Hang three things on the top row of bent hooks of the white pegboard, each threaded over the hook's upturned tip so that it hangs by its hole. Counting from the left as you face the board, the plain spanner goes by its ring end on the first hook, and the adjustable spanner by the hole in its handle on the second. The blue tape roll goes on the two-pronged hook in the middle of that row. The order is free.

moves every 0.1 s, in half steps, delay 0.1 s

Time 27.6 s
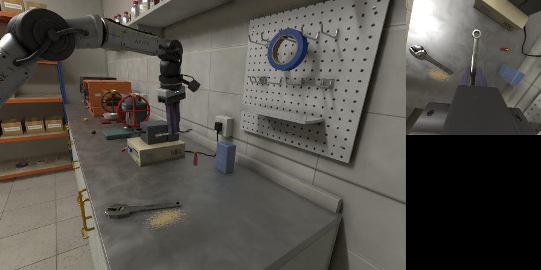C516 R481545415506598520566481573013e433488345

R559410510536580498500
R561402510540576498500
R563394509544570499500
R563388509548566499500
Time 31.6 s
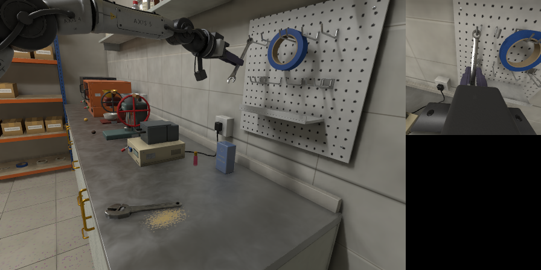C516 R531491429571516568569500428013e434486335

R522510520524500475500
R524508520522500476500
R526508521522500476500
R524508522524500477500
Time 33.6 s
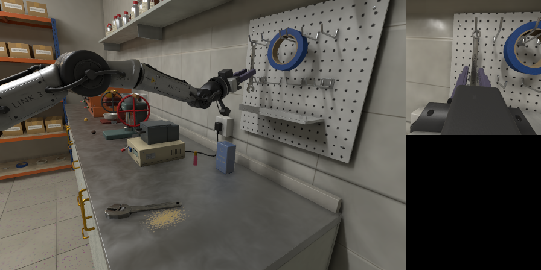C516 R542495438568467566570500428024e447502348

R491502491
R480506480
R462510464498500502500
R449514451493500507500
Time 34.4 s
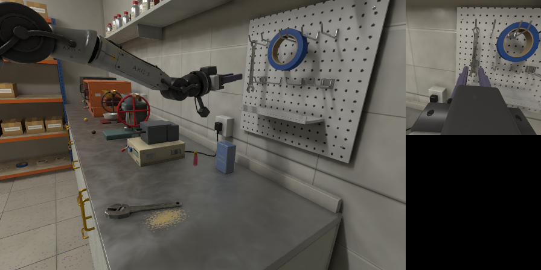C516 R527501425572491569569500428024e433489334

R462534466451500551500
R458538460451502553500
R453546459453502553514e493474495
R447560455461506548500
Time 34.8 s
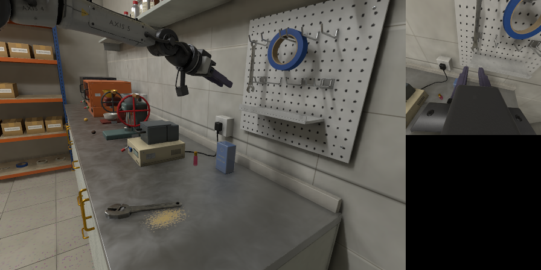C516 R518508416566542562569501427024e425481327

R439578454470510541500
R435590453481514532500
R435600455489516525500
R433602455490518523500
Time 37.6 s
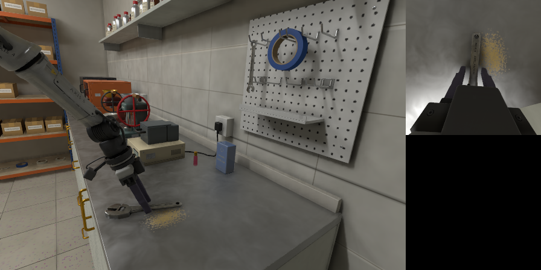C516 R466592380538592510527500404038e415485326

hold
R500502500
R500500500500500500462
hold
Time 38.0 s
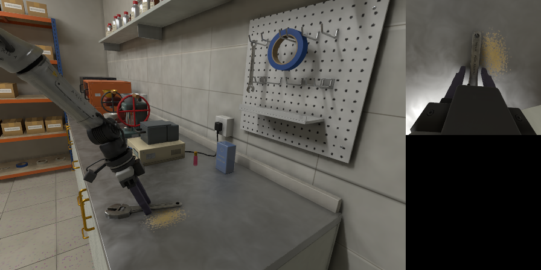C516 R466593380537592511528500404038e416485327

hold
hold
hold
hold
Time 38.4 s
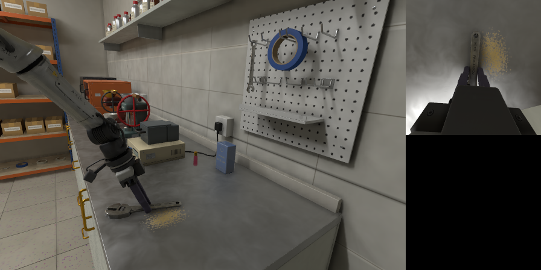C516 R466593380537592511528500404021e416485327

R500490500
R502476500
R504450502
R509430505502498498500
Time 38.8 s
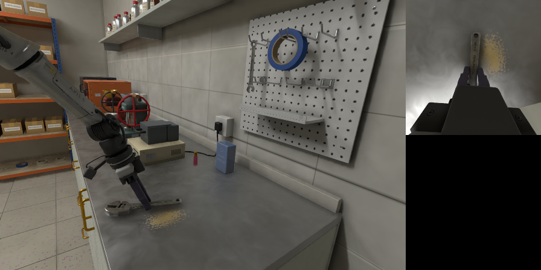C516 R466590380537592511528500404021e415484326

R524414514506496495500
R543406522509492493500
R558398530511488489500
R568394535510486485500
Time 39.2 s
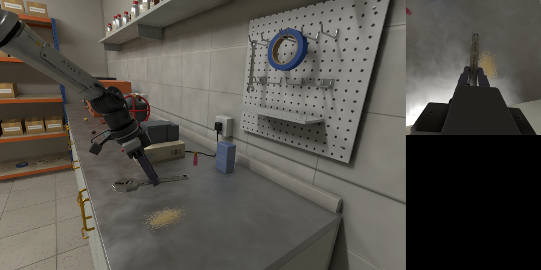C516 R473571383540590517532504405021e412480320

R572392537512484483500
R572392537512484483500
R570392537510484481500
R570390537510486481500
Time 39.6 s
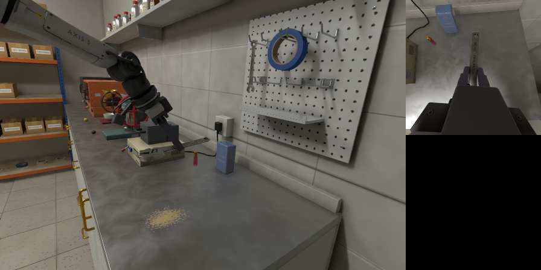C516 R488547391548582530544507410021e413477318

R568388535510488481500
R564388531510488481500
R561386530510488481500
R559384530510490481500
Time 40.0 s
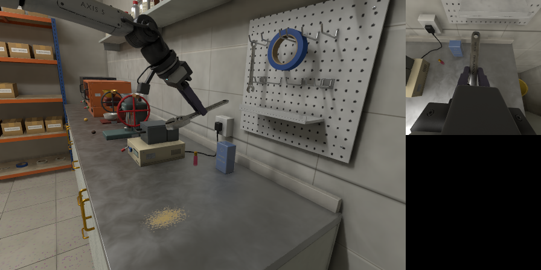C516 R503523399556573540553506416021e417476320

R560384532510492481500
R559384530510492481500
R558386530508490483500
R555388528508492481500
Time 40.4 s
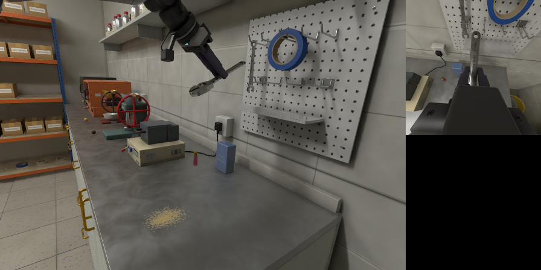C516 R516498405562562549560504420021e425477326

R549406525508494483500
R538422518506494485500
R526446513505496489500
R515466508503498494500
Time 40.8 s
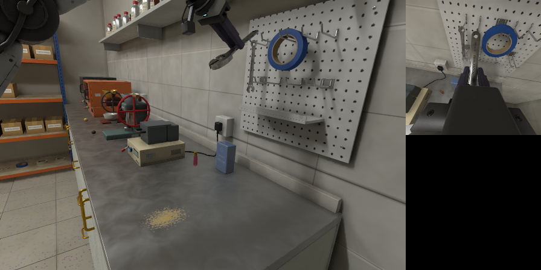C516 R526478410565552555564500423021e438483335

R508484503
hold
R500498500
hold
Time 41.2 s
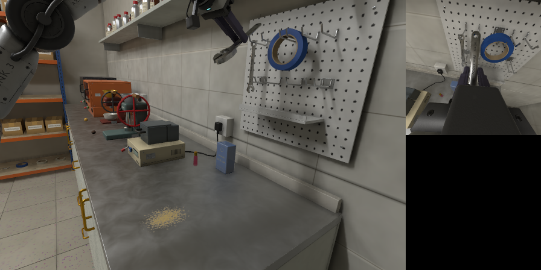C516 R527476411566551556565500424021e440485337

hold
R505502506
R511504509
R513508511500500498500
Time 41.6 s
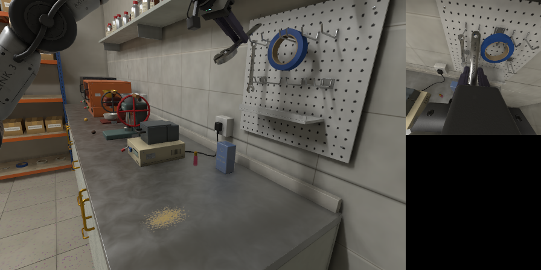C516 R528477412566551556565500424021e440485337

R513510509
R509510505
R506508503
R504508502
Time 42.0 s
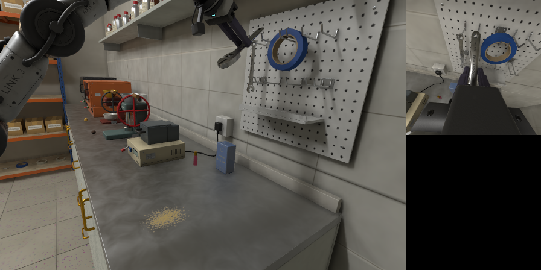C516 R531479413566550556565500424021e442487339

R504512502502500500500
R504512504504500498500
R507516505505500493500
R511520509509500489500
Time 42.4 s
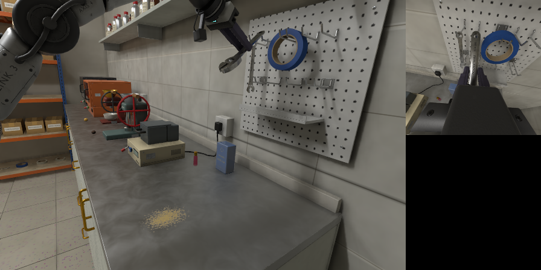C516 R532482414567547557565500424021e440485336

R513522511512500485500
R513524511516500480500
R515522510520500476500
R517520512522500476500
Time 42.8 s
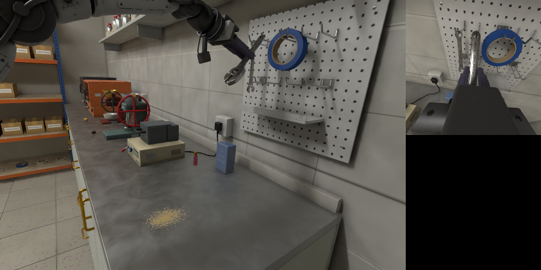C516 R535487417572532561565500424021e436483333

R518518514522500478500
R518514514520502478500
R520512516520502476500
R524510518520500476500
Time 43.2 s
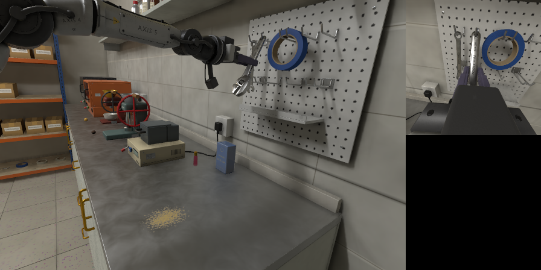C516 R539491420576509564564500424021e435484332

R526510519520500476500
R526508519520500476500
R526506519520500476500
R524504518520500478500
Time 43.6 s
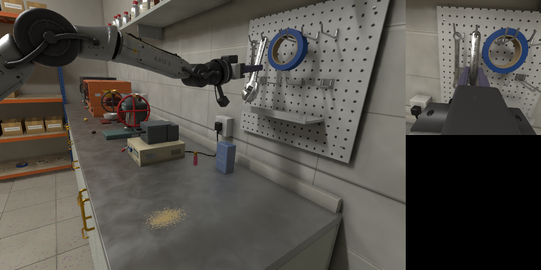C516 R544493424575484564565500424021e441490337

R522504516518500480500
R518504514514500484500
R511502509509500489500
R505502506504500496500
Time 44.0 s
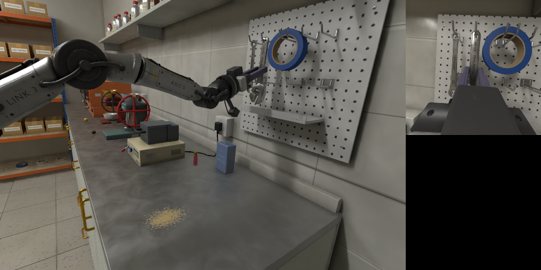C516 R549494428572466561565500424021e449499343

R502502502
hold
hold
R500502500500500500511
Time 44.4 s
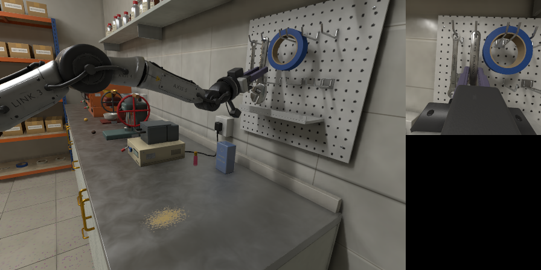C516 R549494428571464560565500424021e450500344

hold
hold
hold
hold
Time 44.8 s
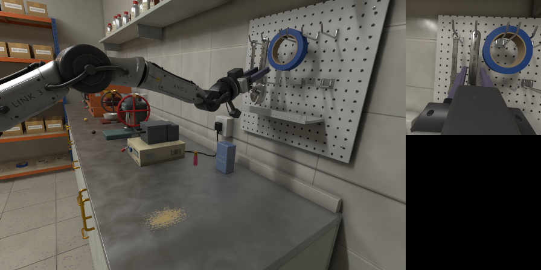C516 R549494428571464560565500424032e450500344

hold
R493502493
R482504486
R467508473
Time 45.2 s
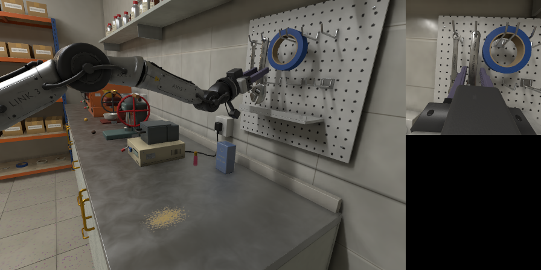C516 R548494427571464560565500424032e449500344

R454510461500500500540
R442512450500500500540
R436512446500500500540
R438512450500500500529
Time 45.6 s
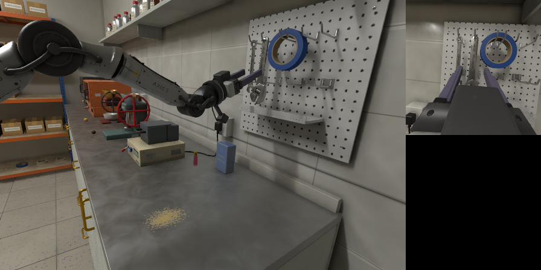C516 R537497418571464560565500424059e441494337

R447512457
R462508468
R478504480
R491502491
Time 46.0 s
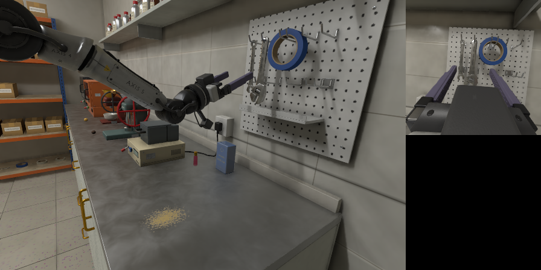C516 R526499409571464560565500424080e432488329

hold
hold
hold
hold
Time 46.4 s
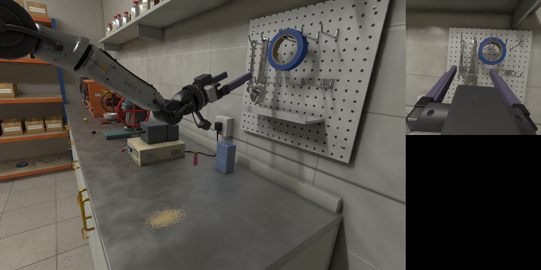C516 R526499408571464560565500424080e431488329

hold
hold
hold
hold
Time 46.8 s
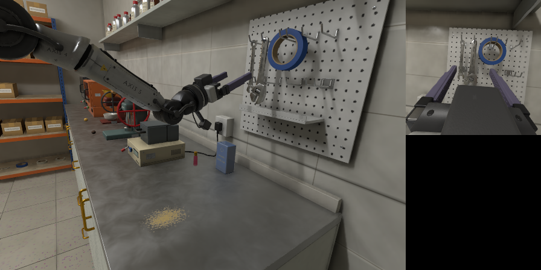C516 R526499408571464560565500424080e431488329

hold
hold
hold
hold
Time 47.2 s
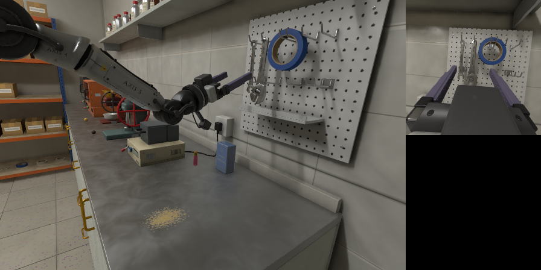C516 R526499409571464560565500424080e431488329

hold
hold
hold
hold
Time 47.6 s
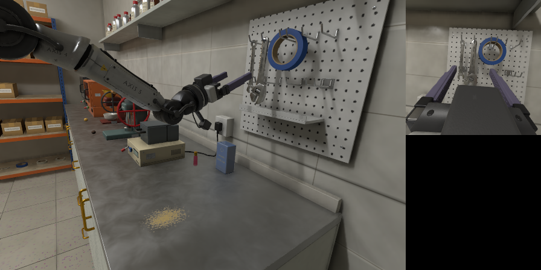C516 R526499409571464560565500424080e431488329

done
